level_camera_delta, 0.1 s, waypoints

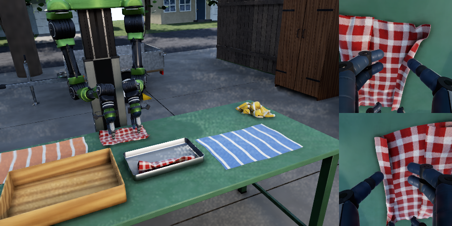R -338 620 1226, -2 100 5, -33 -5 94, 38, tips 0 -28 146, 12 27 147, -12 27 147. L -210 618 1276, -2 100 5, 38 5 -92, 38, tips 0 28 145, 12 -27 147, -12 -27 147. Base. Camera 673, -2 39 92, 100 5 0

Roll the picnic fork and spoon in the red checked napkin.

R500500500501500500499t500501500i500500500m500500500 L500500498501500500499t500500500i500501500m500500500 B500500500
